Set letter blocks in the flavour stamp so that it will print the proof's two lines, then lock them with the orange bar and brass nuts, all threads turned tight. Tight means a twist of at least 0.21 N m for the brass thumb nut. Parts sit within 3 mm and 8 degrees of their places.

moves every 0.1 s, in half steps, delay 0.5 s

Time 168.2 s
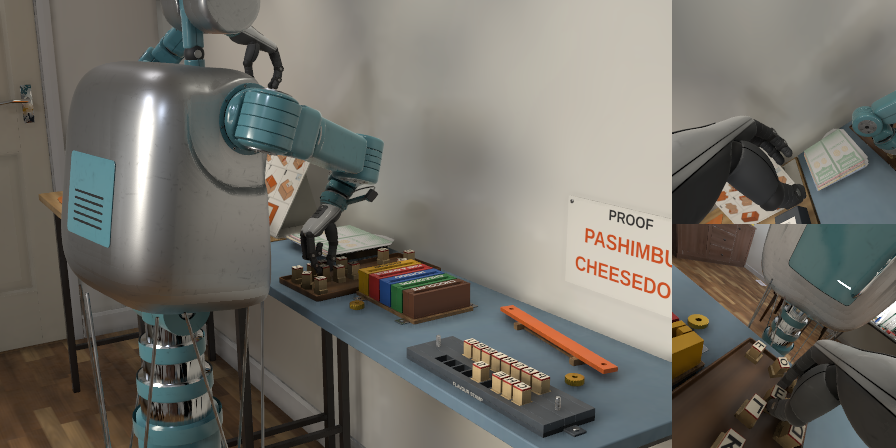C514 R490634707510599486419500442004t515532624i517559625m507543571e511569664 L458539752500600500423500436039t515481624i524426625m506426625e390532772

R551494392e594498400
R556500378500502500500m500500497e588498385
R556502372500502500500e576498375
R558502371500504498500e563494372
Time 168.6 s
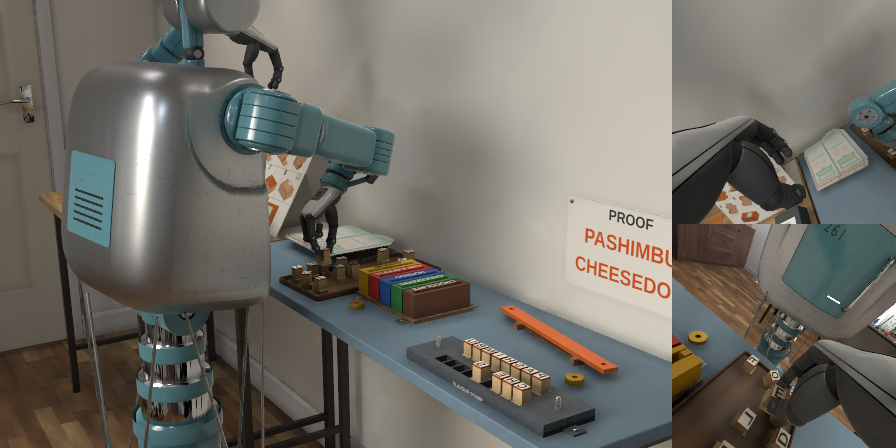C514 R492624703510599487419500441004t515532624i517559626m507544567e519565660 L458539752500600500423500436039t515481624i524426625m506426625e390532772

R558502371t503518494m500501499e549490369
R558502371500502500500e537486368
R558502371500502500500e524482365
R558500371498504499500e511478364
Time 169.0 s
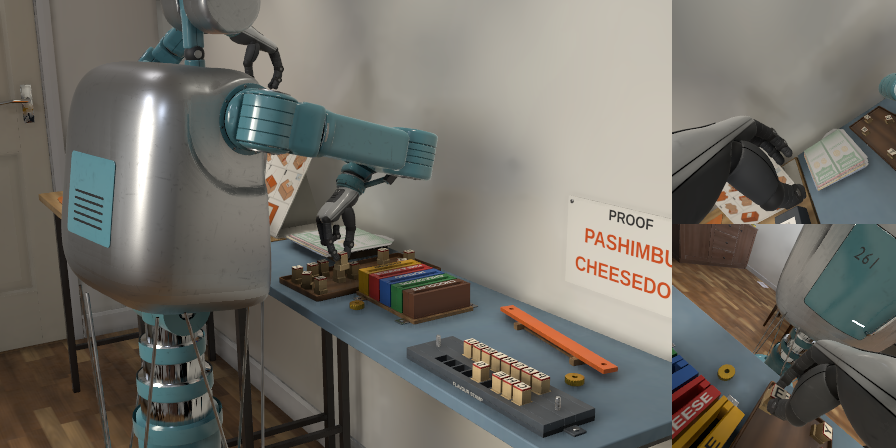C514 R503623679511599488418502443004t515532624i517559626m507544564e537564637 L458539752500600500423500436039t515481624i524426625m506426625e390532772

R558500371e498476367
R556500372500502498500e485474368
R557502374e474472373
R557500374500502498500
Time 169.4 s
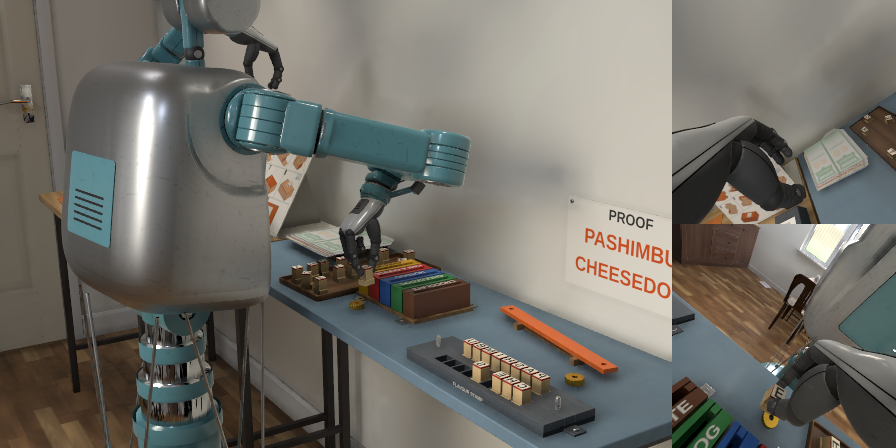C514 R515623652512599489417504445005t515532624i517559626m507544563e546561609 L458539752500600500423500436039t515481624i524426625m506426625e390532772

R557500374500504498500
R558500371
R559500373500502498500
R559500373500502498500
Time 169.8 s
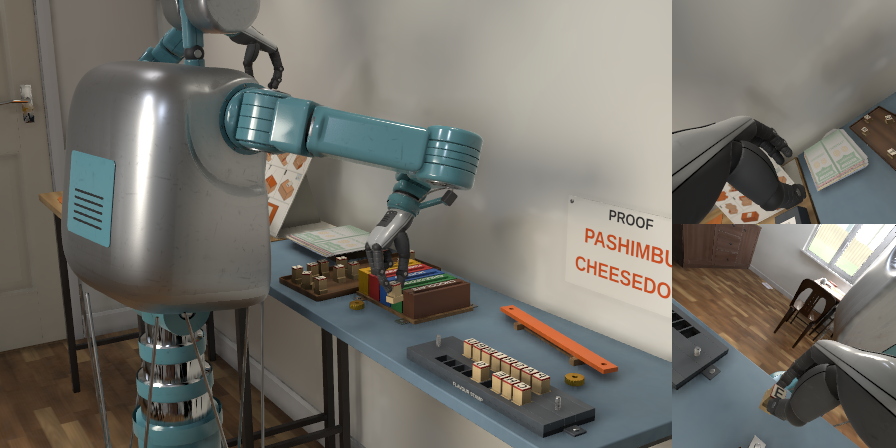C514 R527623626513599489416505446005t515532624i517559626m507545563e543555581 L458539752500600500423500436039t515481624i524426625m506426625e390532772

R557500374500502498500
R557500374499502496500t504518494m500501499
R557500376499502496500
R555500382500502498500
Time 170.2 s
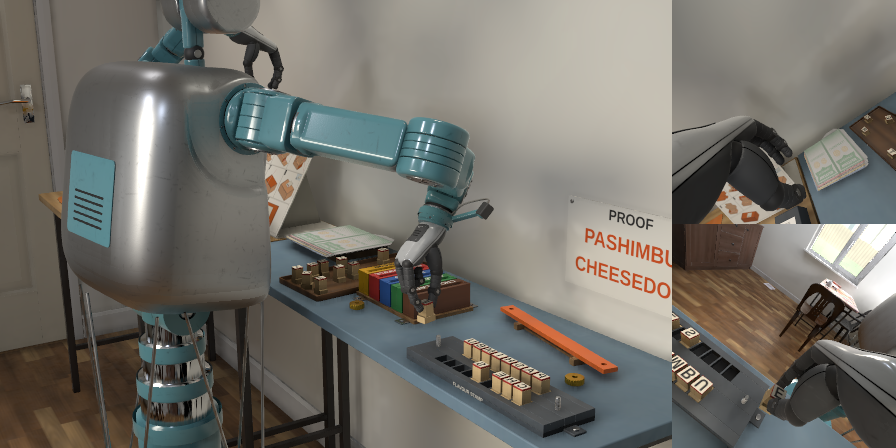C514 R540623599513599489415506448005t515532624i517559626m507545563e533549559 L458539752500600500423500436039t515481624i524426625m506426625e390532772

R540508415500502498500
R524518451
R510516483
R505506497
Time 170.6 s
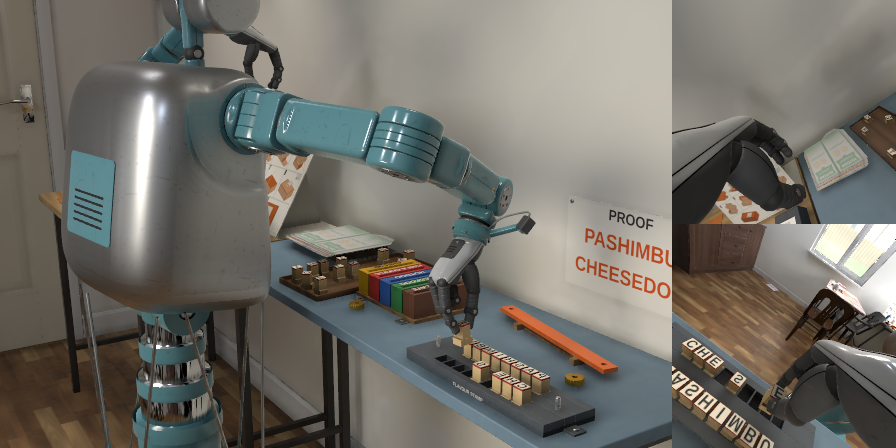C514 R551623572514598489414507450005t516532624i517559626m507545563e522544548 L458539752500600500423500436039t515481624i524426625m506426625e390532772

hold
hold
hold
hold
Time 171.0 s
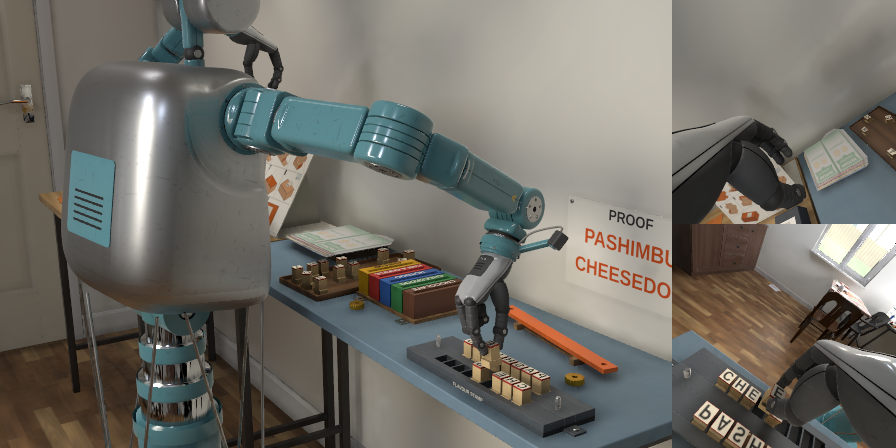C514 R557626560515598489413507450005t517532624i517559626m507545562e520543546 L458539752500600500423500436039t515481624i524426625m506426625e390532772

R498500500
R499500502
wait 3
R498512500502502500500
R496524501504504499500
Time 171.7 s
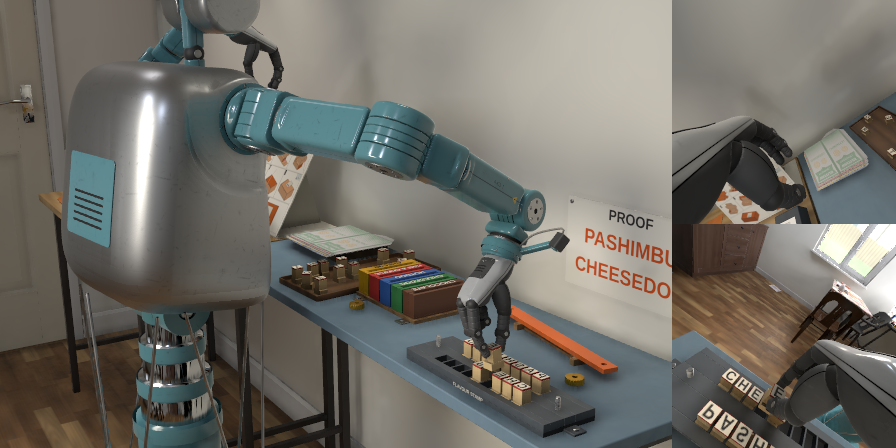C514 R557626560515598489414508450005t517532624i517559626m507545562e521543546 L458539752500600500423500436039t515481624i524426625m506426625e390532772

R496530501504504501500
R498528500
R500522500502502500500
R500514500
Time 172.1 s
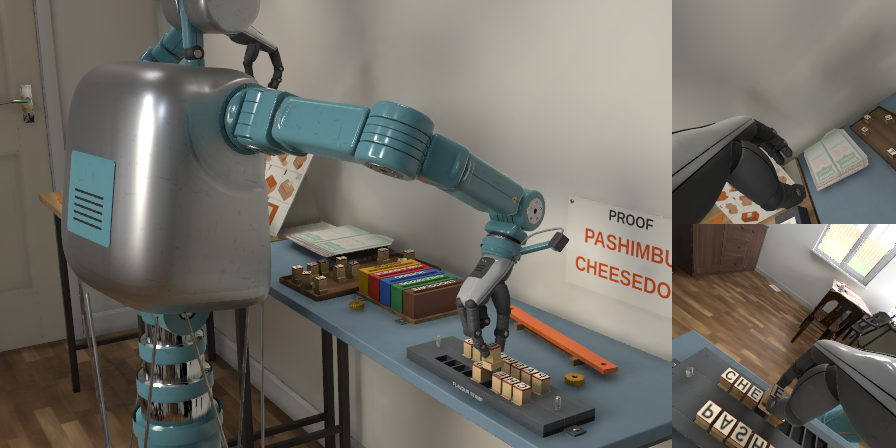C514 R557627560515598489413508451005t517532624i517559626m507545562e521543546 L458539752500600500423500436039t515481624i524426625m506426625e390532772

R498506499
R495502497499500502500
R500504500494500510500
R507508504492500516500
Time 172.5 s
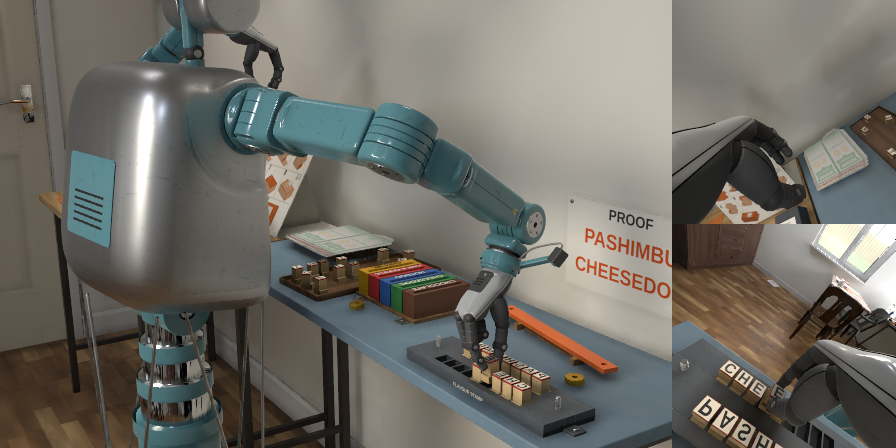C514 R557632560515598491412509453005t517532624i517559626m507545562e522545547 L458539752500600500423500436039t515481624i524426625m506426625e390532772

R507508504493500514500
hold
hold
hold
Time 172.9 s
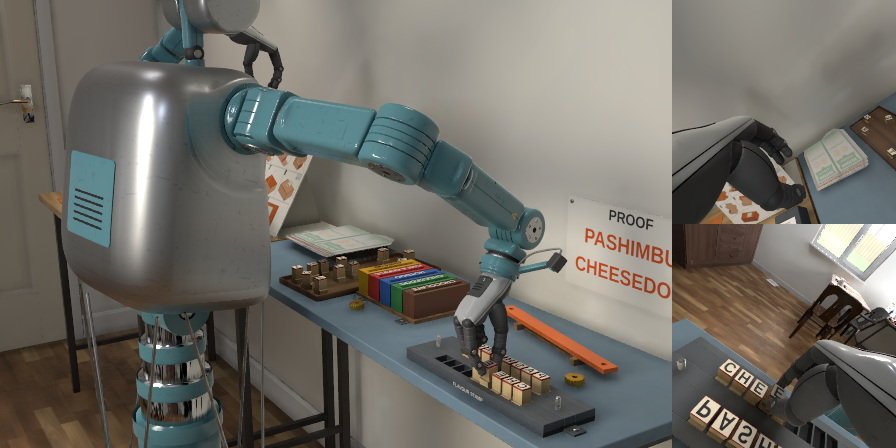C514 R557634560511599489412504453005t517532624i518559626m507545562e523546549 L458539752500600500423500436039t515481624i524426625m506426625e390532772

hold
R502504500499500502500
R502508501497500505500t502514496i500486495
R502508501t501505499i500495499
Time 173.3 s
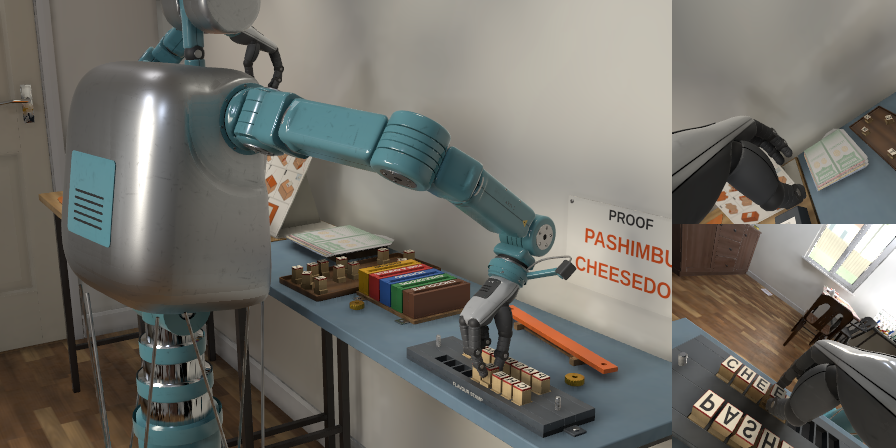C514 R557634560506599486412499453005t517532624i518559626m507545562e526548552 L458539752500600500423500436039t515481624i524426625m506426625e390532772

Rt500499500i501500500
Rt500499500i501501500
Rt500498500i500502500
Rt500498500i500502500
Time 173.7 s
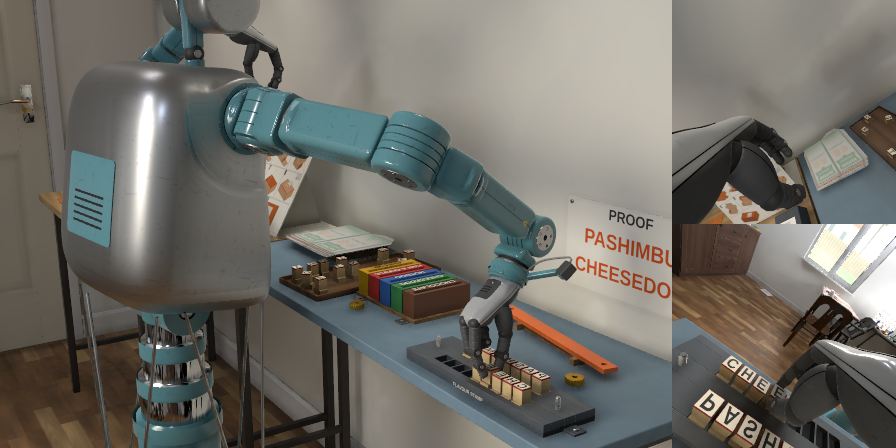C514 R557635561505599486412497453006t517532624i517559626m507545562e527549553 L458539752500600500423500436039t515481624i524426625m506426625e390532772

Rt500494500i500507500m500499502
Rt499495500i499506499m500498506
Rt499498500m500498507
Rm500499507
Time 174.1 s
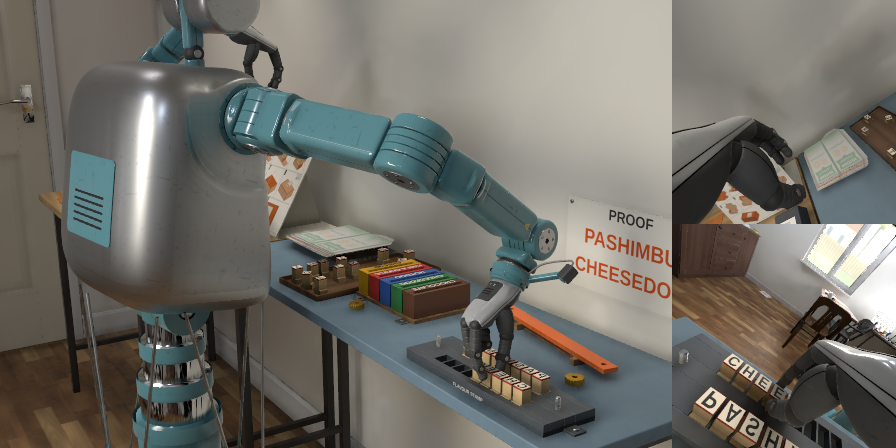C514 R557636561504599485412497453009t517530624i517561626m507545562e528549553 L458539752500600500423500436039t515481624i524426625m506426625e390532772

R500496500i499500500m499500506
R500482500
R500464502m500500502
R498446509500504500500m500500502
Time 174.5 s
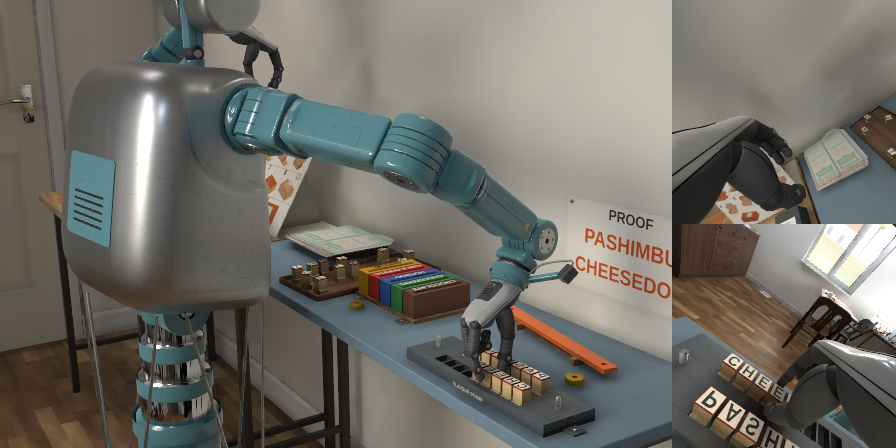C514 R557636561504599485412497453015t516525624i516568625m507543568e528549553 L458539752500600500423500436039t515481624i524426625m506426625e390532772

R495438524500510500500
R492458563500524500500
R489486603500538500500
R487500628500546500500
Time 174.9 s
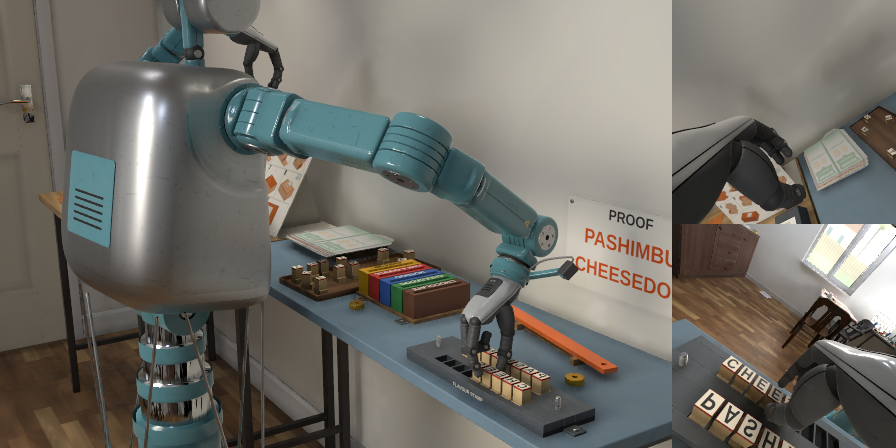C514 R557630561504599485412497453015t516526624i515568625m506543573e527548552 L458539752500600500423500436039t515481624i524426625m506426625e390532772

R484502633500548500500e541514550
R482502636500550500500e539510552
R484500635500550498500
R484502635500550500500
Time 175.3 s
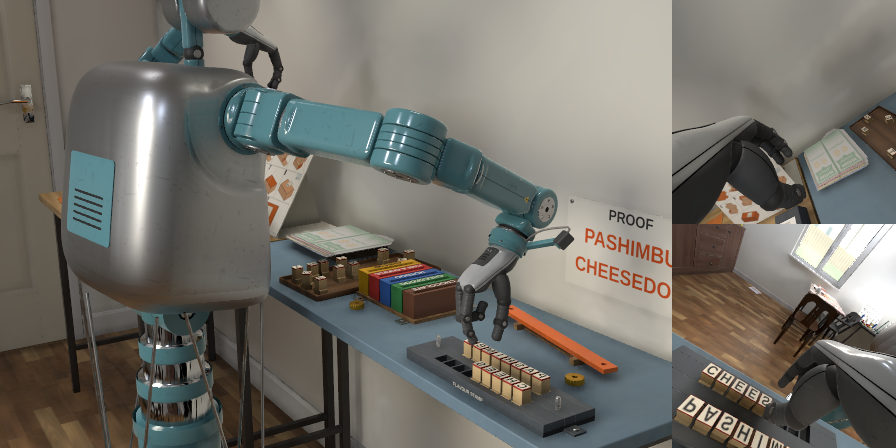C514 R556623573502599485405497468015t516526624i515568625m506543574e528547553 L458539752500600500423500436039t515481624i524426625m506426625e390532772

R483502638502550500500
R482504636502552500500
R484504635500552500500e523510552
R484502635500552500500e521510553
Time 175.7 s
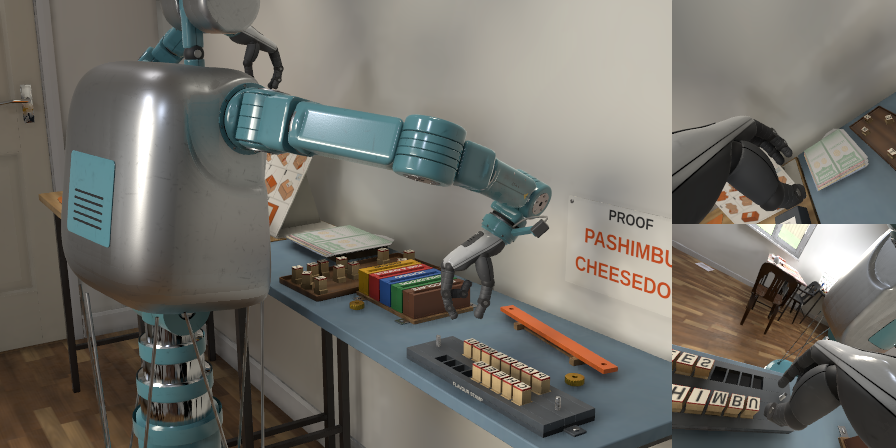C514 R552623601498599484400498502015t516526624i515568625m506543574e536550564 L458539752500600500423500436039t515481624i524426625m506426625e390532772

R485502637501550498500e519510555
R482504636501550498500e517512556
R485502637502550500500e514512560
R484502635502552500500e513512563
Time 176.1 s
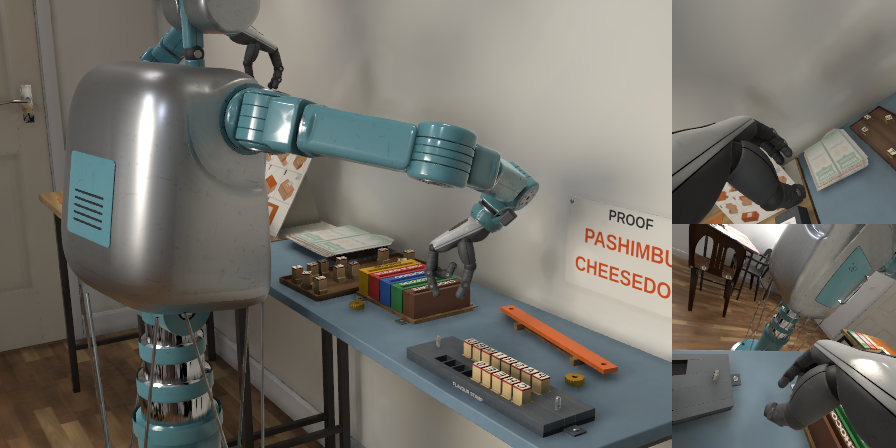C514 R548624629492599485407498537015t516526624i515568625m506543574e541554575 L458539752500600500423500436039t515481624i524426625m506426625e390532772

R484502635501552498500e511506565
R484504635500550498500
R485504637500550500500
R485502637502552500500
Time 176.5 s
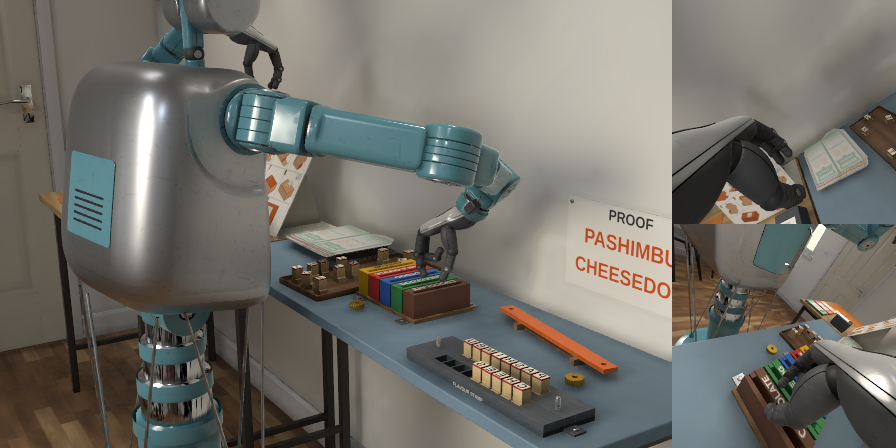C514 R544624661487598488429499571015t516526624i515568625m506543574e545556587 L458539752500600500423500436039t515481624i524426625m506426625e391532772

R484504633501552498500e496492589
R486510624501546498500e490490591
R489518609501540498500e485494586
R494530569501526498500
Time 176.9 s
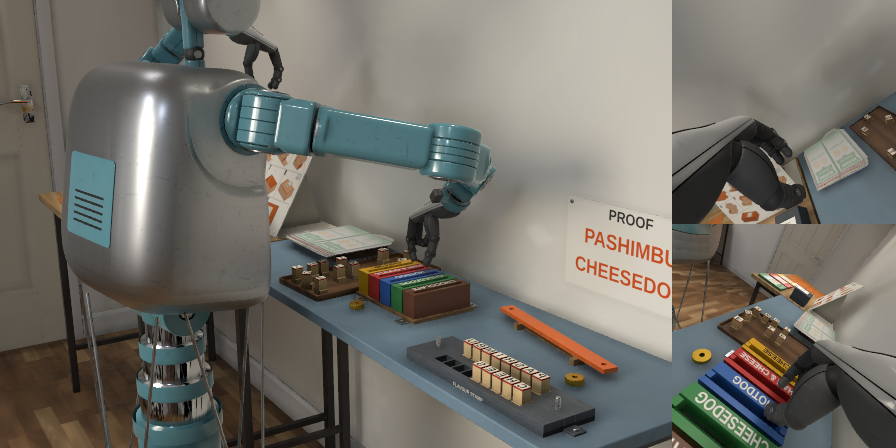C514 R540624689483598492459500591015t516526624i515568625m506543574e547557603 L458539752500600500423500436039t515481624i524426625m506426625e391532772

R499532529501512498500
R501522506
hold
hold
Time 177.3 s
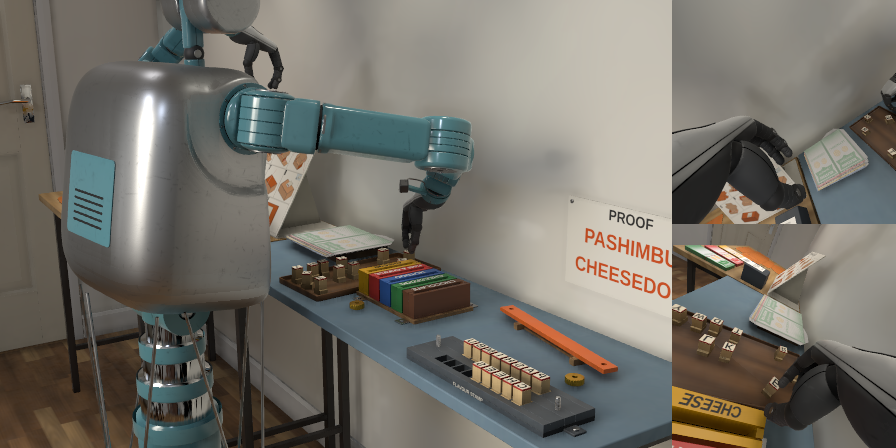C514 R537626711482598497486501599015t516526624i515568625m506543574e545556622 L458539752500600500423500436039t515481624i524426625m506426625e390532772

hold
hold
hold
hold
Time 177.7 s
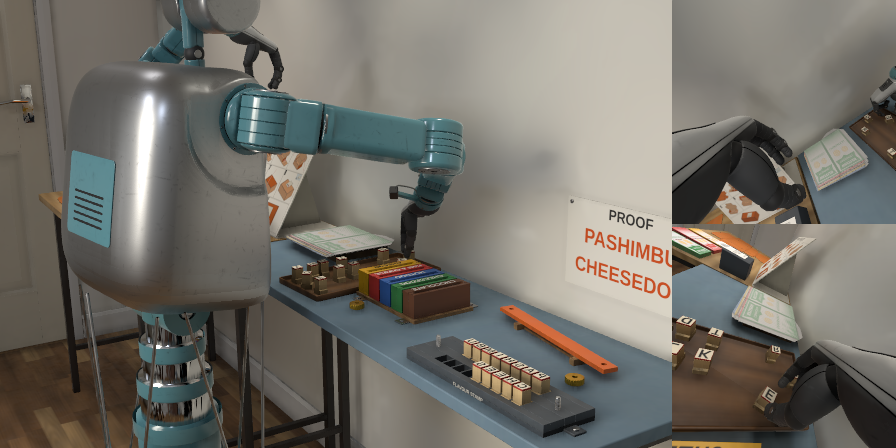C514 R537630715483598498491500600015t516526624i515568625m506543574e544558625 L458539752500600500423500436039t515481624i524426625m506426625e390532772

hold
R501500498
hold
R500500500
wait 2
R495502503
R489506507
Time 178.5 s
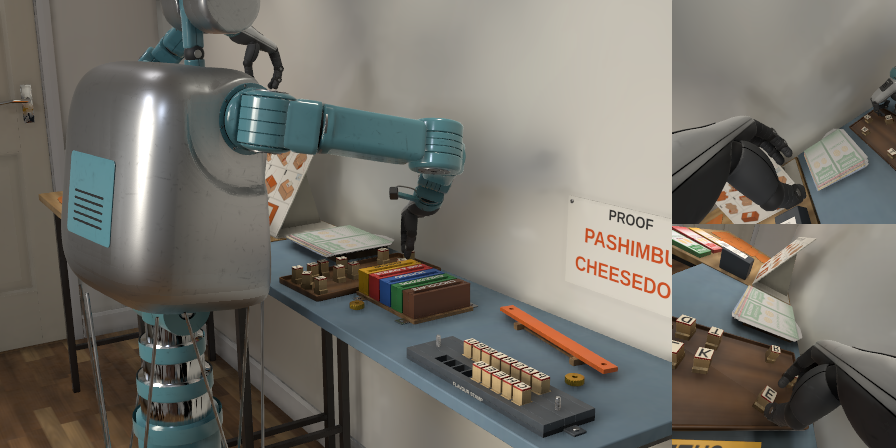C514 R537630715483599498491500600015t516526624i515568625m506543574e544558625 L458539752500600500423500436039t515481624i524426625m506426625e390532772

R489518507
R495530505
R499530502
R498522500500502500500t500503500i500498500
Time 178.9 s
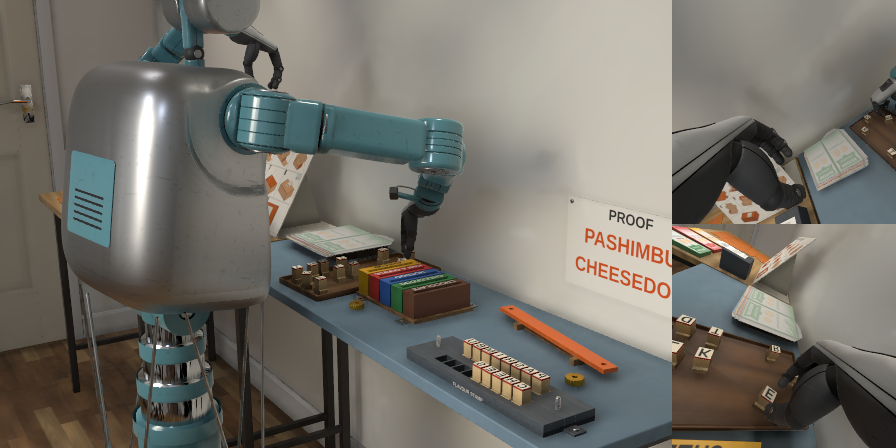C514 R537630715483599498491500600015t516526624i515568625m506543574e543558625 L458539752500600500423500436039t515481624i524426625m506426625e390532772

R500510500t500505500i500496500
Ri500496500
Rt499505500i500495500
Rt499504500i500495500
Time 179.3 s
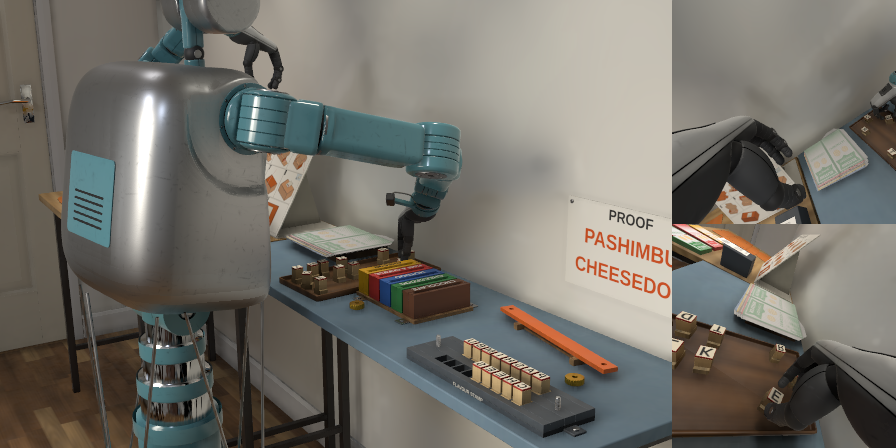C514 R535636716483598498491500600015t516526624i515568625m506543574e542561627 L458539752500600500423500436039t515481624i524426625m506426625e390532772

Rt499504500i500495500
Rt500503499i500497499
Rt501509497i501491497m500500498
Rt502516494i503485494m500500497
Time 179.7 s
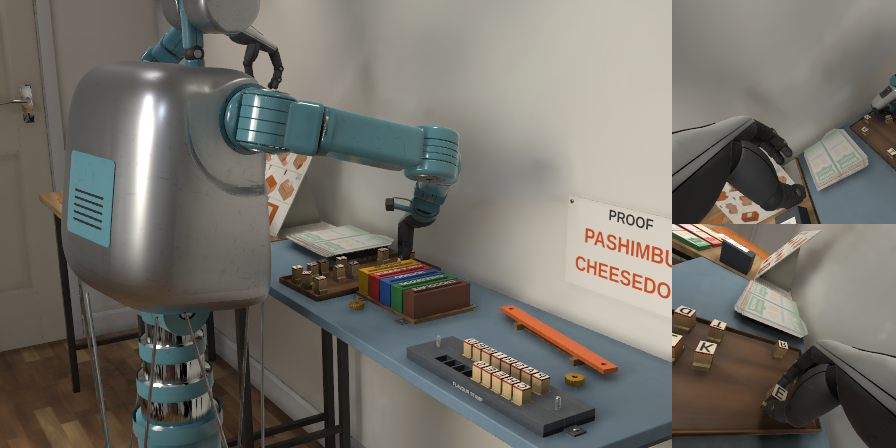C514 R535637716483599498492500600008t516531624i516564625m506543574e542562627 L458539752500600500423500436039t515481624i524426625m506426625e390532772

Rt502518494i503483494
R500498500t502518494i503483494m500500497
R500486500m500500497
R500468500m500500497
R500442500m500500497e512460491
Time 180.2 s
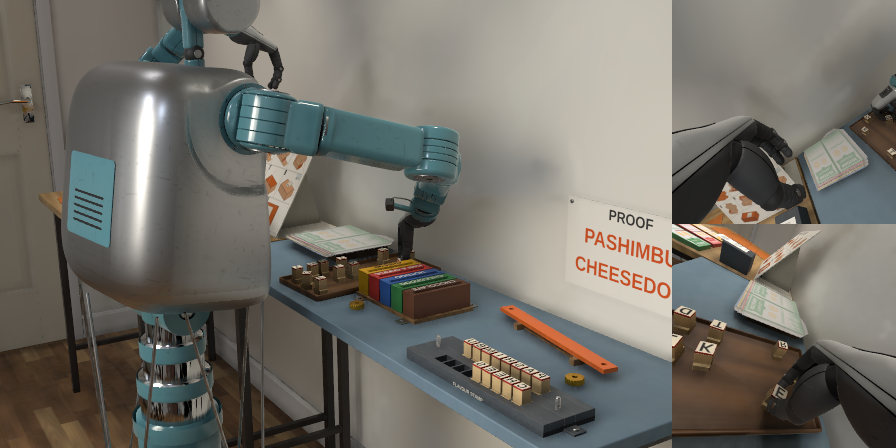C514 R535637716483599498492500600005t515533624i515561625m506543574e542562627 L458539752500600500423500436039t515481624i524426625m506426625e390532772

R500424498500498500500e513450487
R502430481500492500500m500500497e514460474
R504452456500482500500e514480456
R509478418498466500500m500500497e513498433
